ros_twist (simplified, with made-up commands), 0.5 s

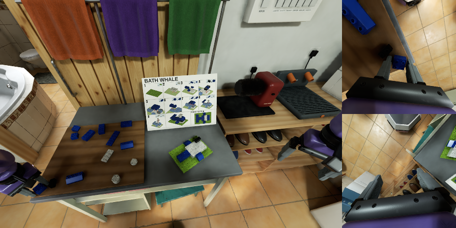R 351 -376 237, 0 0 -100, 50 86 0, 94. L 279 562 32, 0 0 -100, -90 43 0, 40. Base. Camera 132 6 639, 71 5 -70, 7 -100 0

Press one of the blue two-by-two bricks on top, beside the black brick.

right_twist: {linear: {x: 0.000, y: 0.000, z: 0.000}, angular: {x: 0.00, y: 0.00, z: 0.00}}
right_gripper: {position: 0.094}
left_twist: {linear: {x: 0.000, y: 0.000, z: 0.000}, angular: {x: 0.00, y: 0.00, z: 0.00}}
left_gripper: {position: 0.000}
cmd_vel: {linear: {x: 0.000, y: 0.000}, angular: {z: 0.000}}
